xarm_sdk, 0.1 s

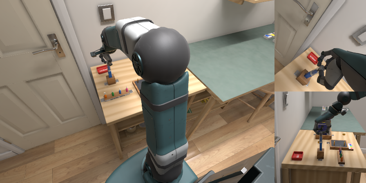R 609 -46 963, 0 0 -100, 99 -11 0, 0, tips 9 36 106, 26 55 107, 6 44 71. Camera 6 132 1424, 56 -35 -75, -53 -85 0
arm.set_servo_cartesian([608.7, -46.2, 963.1, 179.9, -0.1, 83.5])
arm.set_gripper_position(0)
arm.move_thumb(9.3, 36.1, 105.8)
arm.move_index(25.5, 54.6, 107.0)
arm.move_middle(6.4, 43.5, 71.4)

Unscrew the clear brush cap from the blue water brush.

arm.set_servo_cartesian([610.4, -46.3, 962.6, 179.9, 0.0, 83.5])
arm.set_gripper_position(30)
arm.move_thumb(5.3, 32.1, 105.8)
arm.move_index(29.5, 60.6, 108.0)
arm.move_middle(6.4, 43.5, 70.7)
